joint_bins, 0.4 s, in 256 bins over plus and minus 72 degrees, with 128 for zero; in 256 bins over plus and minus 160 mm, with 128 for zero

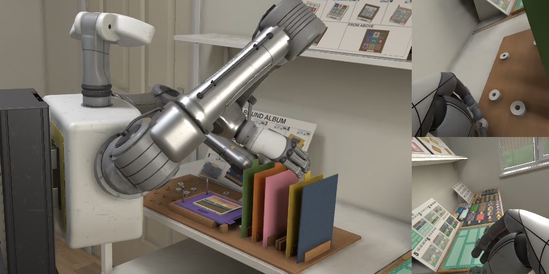R joints 129 32 -108 119 -102 97 24, 544 -78 284, 76 8 -65, 15 -99 5, 12, tips 16 36 134, 25 65 135, 6 65 135, -12 66 131. L joints 70 58 -92 98 50 -34 52, 722 214 13, 1 0 -100, -90 44 0, 4, tips 17 -36 122, 19 -66 123, 7 -47 75, -11 -44 67. Torso joints 670. Base. Camera -233 -1168 697, 41 87 -26, 91 -42 3

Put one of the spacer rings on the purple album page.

128 128 128 128 128 128 128 32 128 128 128 128 128 128 128 128 128 128 128 128 129 129 128 130 129 127 128 0 128 128 128 128 128 128 128 127 126 128 127 126 128 128 128 128
